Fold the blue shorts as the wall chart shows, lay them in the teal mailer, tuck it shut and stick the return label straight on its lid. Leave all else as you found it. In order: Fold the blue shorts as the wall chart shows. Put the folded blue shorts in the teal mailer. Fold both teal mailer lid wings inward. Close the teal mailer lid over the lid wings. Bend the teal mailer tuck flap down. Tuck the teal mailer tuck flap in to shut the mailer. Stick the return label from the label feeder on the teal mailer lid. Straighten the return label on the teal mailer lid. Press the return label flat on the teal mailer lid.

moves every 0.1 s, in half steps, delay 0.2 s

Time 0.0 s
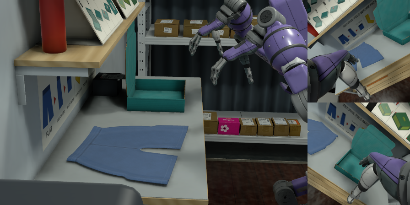C519 R557611714500600500400500504096t515488623i521606624m504606625r487607622e609604770 L566610612500600500600500496096t515512623i521394624m504394625r487393622e613609557

hold
R500502500 L500502500
Re502498503 Le503498498
Re505492504 Le507492495
Re506488505 Le510488493
Re507486507 Le513486491
Re511482509 Le515482490
R498504501e511482509 Le517480490
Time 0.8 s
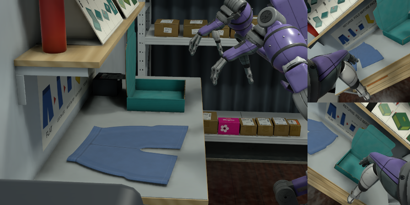C519 R557611714500600500400500504096t515488623i521606624m504606625r487607622e610602771 L566610612500600500600500496096t515512623i521394624m504394625r487393622e615606556

Re511482509 L498502501e517480490
R500502500e510482507 Le515482490
Re510478507 Le516478491
Re511478509 Le517476490
R500500500e513474508 Le520474491
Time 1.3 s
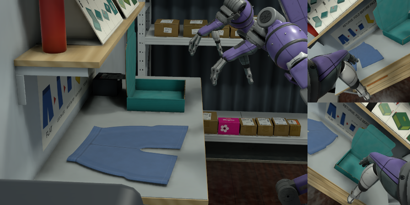C519 R557611714500600500400500504096t515488623i521606624m504606625r487607622e613597773 L566610613500600500600500496096t515512623i521394624m504394625r487393622e619601553

R500500500e510478507 Le516478491
Re509478506 L502500499e514478492
Re509478506 Le515476494
R500500500e508482504 L500500500e511480495
Re505488504 L500498500e508488497
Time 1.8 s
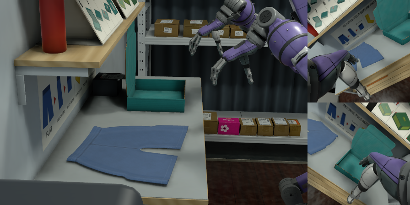C519 R557611714500600500400500504096t515488623i521606624m504606625r487607622e616590775 L566610613500600500600500496096t515512623i521394624m504394625r487393622e623594551

R500498500 L500498500e506490498
Le503498498
hold
hold
hold
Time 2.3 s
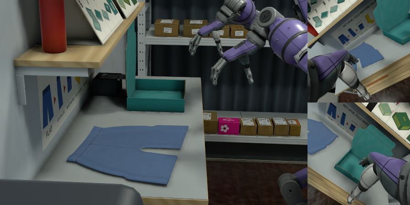C519 R557611714500600500400500504096t515488623i521606624m504606625r487607622e617589776 L566610612500600500600500496096t515512623i521394624m504394625r487393622e624592551

B502503499
B504506497
B506510496
B509514495
B511517493
B512519492
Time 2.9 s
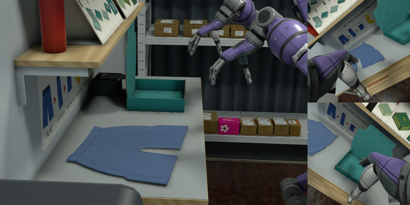C519 R556611713500600500400500505096t515488623i521606624m504606625r487607622e615589773 L564609611500600500600500495096t515512623i521394624m504394625r487393622e620592548

B514522491
B516525489
B518528488
B520530488
B521533487
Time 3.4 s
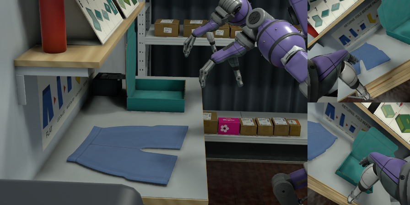C519 R549611706500600500400500508096t515488623i521606624m504606625r487607622e611589763 L554609603500600500600500491096t515512623i521394624m504394625r487393622e607592538

B522535486
B523536485
B524536485
B525537484
B525538484
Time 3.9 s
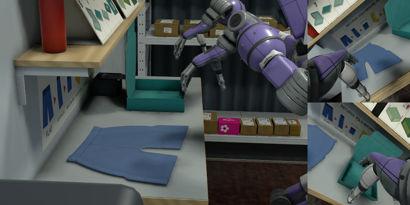C519 R538611695500600500401500514096t515488623i521606624m504606625r487607622e602589749 L538609592500600500599500486096t515512623i521394624m504394625r487393622e587592524

B525539484
B525539484
B525539484
B524537484
B524536484
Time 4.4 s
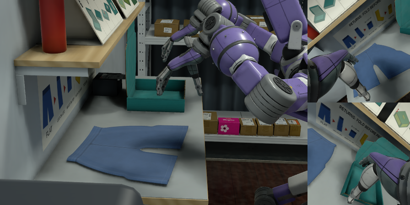C519 R525611683500600500402500520096t515488623i521606624m504606625r487607622e593589733 L518610581500600500598500480096t515512623i521394624m504394625r487393622e564592510

B523535485
B522535486
B521533487
B520530488
B519528488
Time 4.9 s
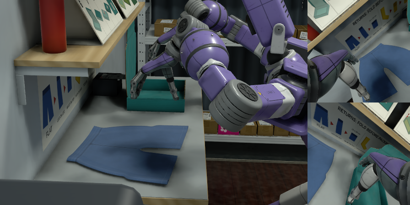C519 R513611674500600500403500525096t515488623i521606624m504606625r487607622e583589720 L500610572500600500597500475096t515512623i521394624m504394625r487393622e542592499

B517526489
B515523490
B512520492
B510517493
B508513495
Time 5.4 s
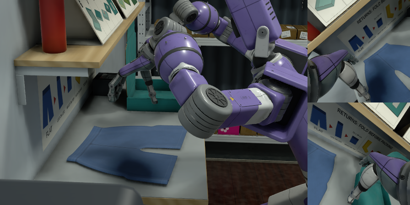C519 R503611667500600500404500529096t515488623i521606624m504606625r487607622e576589711 L486610566500600500596500471096t515512623i521394624m504394625r487393622e526592492

B507510496
B505507497
hold
hold
hold
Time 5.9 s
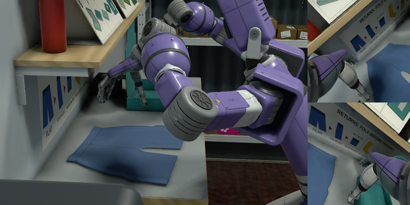C519 R499611665500600500405500531096t515488623i521606624m504606625r487607622e573589708 L481610564500600500595500469096t515512623i521394624m504394625r487393622e520592489

hold
hold
hold
hold
R508510494500494500500t500501500r500498500 L498514511500508503500t500499500r500502500
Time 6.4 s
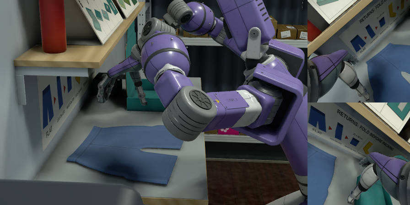C519 R500611665500600500405500531096t515488623i521606624m504606625r487607622e573589708 L481610564500600500595500469096t515512623i521394624m504394625r487393622e521592489

R515518490500488500500t500508502i500496501m500498500r500496500 L496530522501514504500t500492502i500504501m500503500r500505500
R521524488500484500500t500501501i500498501r500498500 L495542531499518506500t500499501i500502501m500502500r500502500
R522526487500482500500t500509502i500497501m500498500r500495500 L494544536499522506500t500495501i500505501m500505500r500505500
R524532485499480498500t500519502i500492502m500495500 L493548542500526507500i500505500m500505500r500505500
R527534483499478498500t500504500i500494500r500496500 L491550546500528507500t500495500i500506500m500505500r500505500
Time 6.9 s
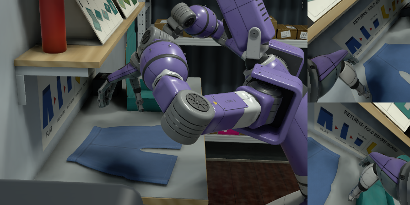C519 R504615662500600500402500520096t515492624i521603625m504604625r488603622e577592710 L480617570496600500590503457096t515509624i521398625m504397625r488397622e519595490

R529536482500476500500m500495500r500496500 L489552550501528509500i500504500m500505500r500505500
R527536483500476500500t500494498i500499499m500495500r500495500 L485550552501530509500t500496500i500505500m500505500r500505500
R527538483499474498500t500501499i500497500m500495500r500495500 L483550559499532508500t500494499i500505500m500505500r500505500
R527536483499474498500t500504500i500495500m500495500r500495500 L482546562499532508500t500493499i500505500m500505500r500505500e471512532
R527538483500474500500t500505500i500495500m500495500r500496500 L480544565499534506500t500497500i500505500m500505500r500505500
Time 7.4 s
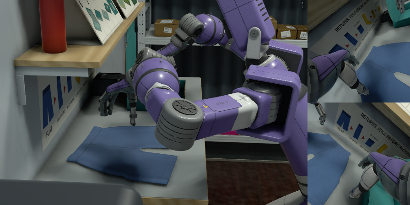C519 R511625657501600500400501498081t515499624i521595625m504596625r488595622e584597713 L476631584489599501574509434079t515500625i521407625m504405625r488406622e514601495

R527540483498474501500t500505500i500496500m500495500r500495500 L478538567499534506500t500496500i500505500m500505500r500505500
R526538484498474501500t500504500i500496500m500495500r500496500 L475534569498534504500t500496500i500505500m500505500r500505500
R524536485497472502500t500504500i500495500m500495500r500495500 L473532573494534502500i500505500m500505500r500505500
R522536487498472504500t500504500i500495500m500495500r500496500 L471530574493534500500t500496500i500504500m500505500r500504500
R522536487498474504500t500508500i500496500m500498500r500495500e533512506 L470528575494534499500t500496500i500505500m500505500r500505500
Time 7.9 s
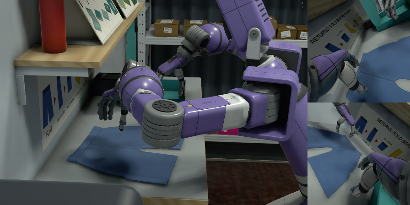C519 R518635653499600500404499473067t515506624i521587625m504588625r488588622e592603715 L470641603486599502549509413064t515493625i521415625m504413625r488414622e504605508

R521534488496476505500t501523497i500488499m500494499e534506503 L466524573494532499500t500496500m500505500
R519532489496476505500t500502500i500496500m500495500r500496500 L468522572494530499500t500496500i500504500m500505500r500504500
R519530492496476505500t500497500i500499500m500495500 L468520572494530499500t500496500m500504500r500503500
R516528491496478505500t499494501i500501501m500499501r500498500 L468516569494528499500t500496500i500503500m500504500r500504500
R514524492498480504500t500502500i500498500r500498500 L469512561494526499500t500496500
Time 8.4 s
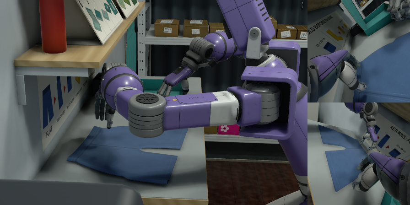C519 R524645650495600497413494451049t515516624i521579625m504581625r488581622e600605716 L462648623488599500521502402051t515487625i521421625m504421625r488421622e496607531

R513522494498482504500t500509500i500495500m500499500r500497500 L470510558493524500500t500492499i500505499m500502499r500502500
R511520495498484504500t500501500i500498500 L472506554496520501500t501479496i500512498m500506499
R507516495498488504500t501509499i500495499m500495499 L478504545498516501500t499500500i500501500m499500500
R503508498498494501500t500497500i500501500m500497500 L487502524498510501500t499505501m500500501
Rt500496500i500502500 Li500494501m500498501
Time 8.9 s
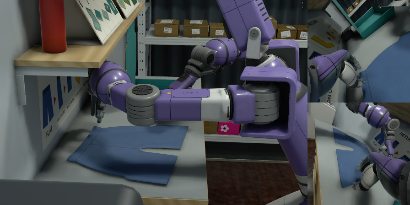C519 R526650648492599494422490438042t515520624i521575625m504579625r488578622e604607716 L455651639489599497500497400029t516472623i521430624m504426625r488424622e495609553

hold
L500500500
R500502500 L500502500
R500512500e501488502 L501512502
R500522500e500484500 L502522503e500504500
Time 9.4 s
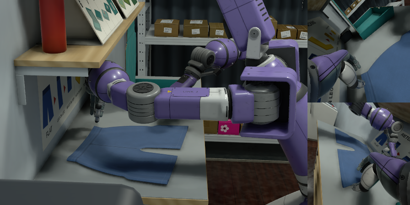C519 R527651648492599494423490437046t515516624i521577625m504577625r488578622e605607716 L454651639489599497498497400042t514481624i521425625m504425625r488424622e495609555

R500530503500498500500e500490500 L503530505
R502534503e500492500 L503530505
R502532503e500494500 L503532505
R501526502e501498502 L502528503
R500514500 L501516502501498502500
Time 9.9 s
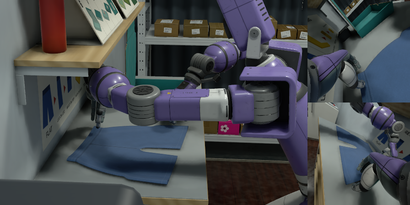C519 R527658648492599493423490437046t515516624i521577625m504577625r488578622e605605716 L455658641489599497498497400042t514481624i521425625m504425626r488424622e496612555

R500504500
L500500500500500500500
L500500500
hold
R500502500
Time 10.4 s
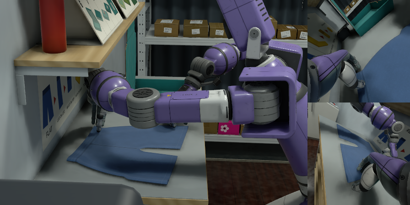C519 R527660648492599493423490437046t515516624i521577625m504577625r488578622e604605716 L455660641488599497499497400042t514481624i521425625m504425625r488424622e496613555

L500502500
R500504500 L499504498
R500506500 L499508498
R499506498 L500508500
R499506498 L500506500
R500506500 L498506501
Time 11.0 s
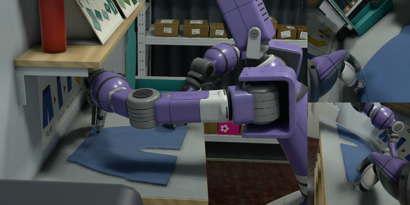C519 R527661648492599493423490437046t515516624i521577625m504577625r488578622e604605716 L455661641488599497499497400042t514481624i521425625m504425626r488424622e496613555

R500506500 L498508501
R498506501 L500508500
Lt501500500
L499508498
hold
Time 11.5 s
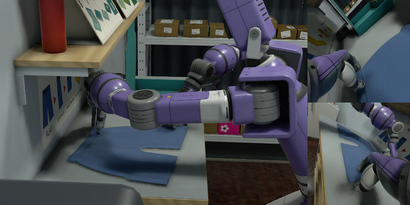C519 R527662648492599493423490437046t515516624i521577625m504577625r488578622e604605716 L455662641488599498499498400042t514482624i521425625m504425625r488424622e496614555

R500506500
Li501499501
Rt500500501
Rt500502501i500498500m500498500r500498500 Lt501499500i501501500m500502500r500502500
Rt500506500i500497500r500494500 Lt500495500i500502500r500507500
Rt501514498i500492499m500496499r500494500 L500508500t501489498i500506499m500504499
R498504501t502525494i500487497m500493498r500495500 Lt502479495i500512498m500506498r500505500
R498504501t502526493i500486497m500492498r500496500 Lt502478494i500514497m500507498r500503500
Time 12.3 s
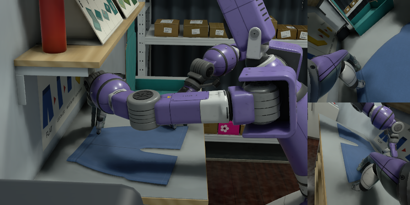C519 R527662648492600494423490437039t515519624i521573625m504575625r488573622e603605716 L455662641488599498499498400037t515478624i521426625m504427625r488429622e496614555

Rt501515496m500493499r500495500 Lt502477492i500515496m500508498r500503500
R500502500t499498502i500499501m500497501r500494500 Lt501489497i500508498r500504500
R500504500t499490504i500503502r500494500 Lt499501502i500502501m500503501r500504500
R500504500t499490504m500499501r500495500 L500504500t499506503i500500501r500504500
R500504500r500496500 Lt499507503i500499501r500505500
